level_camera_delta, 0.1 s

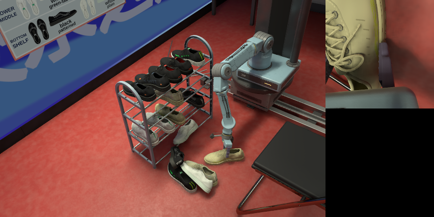R 243 1553 1265, -15 93 -33, -7 33 94, 72. Base. Camera 1593, -7 67 74, 99 10 0

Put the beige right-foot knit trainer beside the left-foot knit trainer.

R509492504
